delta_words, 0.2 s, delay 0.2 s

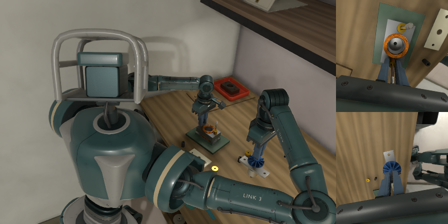R 293 660 625, 0 100 0, -75 0 -66, 7. L 165 850 1000, 0 100 0, -75 0 -66, 15. Base. Camera 930, 0 62 78, 100 -1 0

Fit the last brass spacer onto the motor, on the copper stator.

R up 1 tipaway 0 close 7 L down 1 tipaway 0 open 19 B500500500
